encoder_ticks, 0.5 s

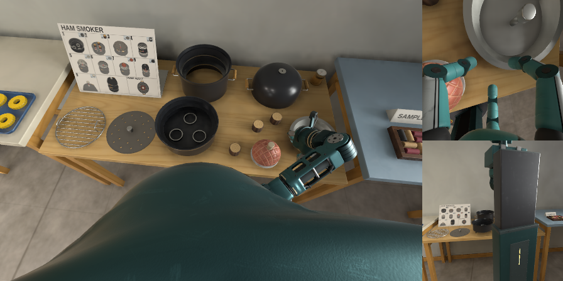R joints 67 24 87 43 -97 84, 346 -419 79, 18 -28 -94, -84 -54 0, 58, tips 0 -38 153, 32 18 152, -32 18 152. Torso joints 642. Base. Camera 91 -11 776, 44 -8 -89, -17 -99 0
2811,2318,3035,2536,945,3005,58,0,-38,153,32,18,152,-32,18,152,642,0,0,2048

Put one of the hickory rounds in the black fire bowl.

2715,2354,2989,2504,1112,3259,58,0,-38,153,32,19,152,-32,19,152,642,0,0,2048
